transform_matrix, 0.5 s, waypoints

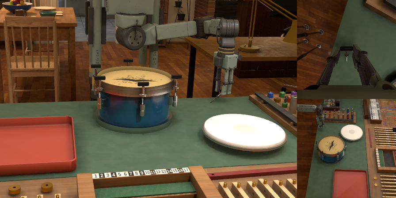R 540 327 51, 1 -1 -100, 93 36 0, 35. Base. Camera 2029 -320 554, -92 21 -33, 21 98 4
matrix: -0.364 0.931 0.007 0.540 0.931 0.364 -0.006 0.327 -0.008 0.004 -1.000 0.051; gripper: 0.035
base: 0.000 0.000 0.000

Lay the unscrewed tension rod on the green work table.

matrix: -0.364 0.931 0.006 0.537 0.931 0.364 -0.002 0.336 -0.004 0.005 -1.000 0.021; gripper: 0.031
